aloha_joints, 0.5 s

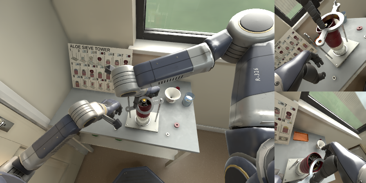R joints 11 106 -101 108 77 -103 140, 420 -64 247, 2 1 -100, 71 -71 1, 72, tips 15 -13 123, 15 105 124, 6 44 74, -10 40 66, -21 39 59. L joints 58 40 -95 122 26 -78 27, 395 76 133, 0 0 -100, -87 50 0, 23, tips 15 -28 125, 24 -67 126, 6 -65 125, -10 -40 66, -22 -39 60. Torso joints 608. Base. Head -5 52. Camera 109 -6 683, 62 -6 -79, -9 -100 0
[1.008, 0.694, -1.663, 2.134, 0.455, -1.359, 0.463, 0.24, 0.015, -0.028, 0.125, 0.024, -0.067, 0.126, 0.006, -0.065, 0.125, -0.010, -0.040, 0.066, -0.022, -0.039, 0.060, 0.187, 1.854, -1.766, 1.877, 1.346, -1.799, 2.437, 0.75, 0.015, -0.013, 0.123, 0.015, 0.105, 0.124, 0.006, 0.044, 0.074, -0.010, 0.040, 0.066, -0.021, 0.039, 0.059, 0.608, 0.000, 0.000, 0.000, -0.089, 0.900]

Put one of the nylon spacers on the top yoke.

[1.008, 0.694, -1.663, 2.134, 0.455, -1.359, 0.463, 0.74, 0.015, 0.013, 0.123, 0.015, -0.106, 0.124, 0.006, -0.042, 0.077, -0.010, -0.040, 0.066, -0.021, -0.039, 0.060, 0.187, 1.853, -1.766, 1.877, 1.346, -1.799, 2.437, 0.74, 0.014, -0.012, 0.123, 0.015, 0.106, 0.123, 0.006, 0.044, 0.075, -0.010, 0.040, 0.066, -0.022, 0.039, 0.059, 0.608, 0.000, 0.000, 0.000, -0.089, 0.900]
